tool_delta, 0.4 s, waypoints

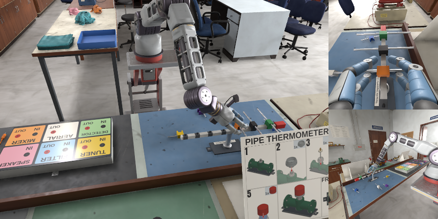R 309 603 729, 76 63 16, 19 2 -98, 22, tips 18 -19 147, 18 19 147, -18 19 147, -18 -20 147. Base. Camera 681, 0 59 81, 100 0 0

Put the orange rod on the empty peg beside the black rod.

R497500502500500500520t500490500i500511500m500502497r500498497 B500500500
